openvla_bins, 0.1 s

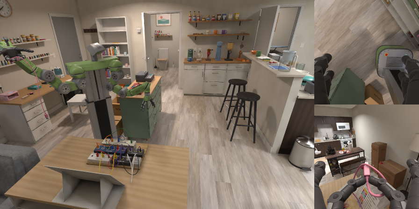R -825 -283 1015, 74 38 -55, -66 34 -67, 126, tips 18 -83 142, 18 82 143, -18 10 145, -18 -8 143. L -97 34 1895, 4 90 43, -82 27 -51, 126, tips 18 74 147, 18 -74 147, -18 -74 147, -18 74 147. Base. Camera 1775, -4 -90 -43

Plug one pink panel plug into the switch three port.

128 128 128 128 128 128 254 128 128 128 128 128 128 128 128 128 128 128 128 128 128 128 128 128 128 255 128 128 128 128 128 128 128 128 128 128 128 128 128 128 128
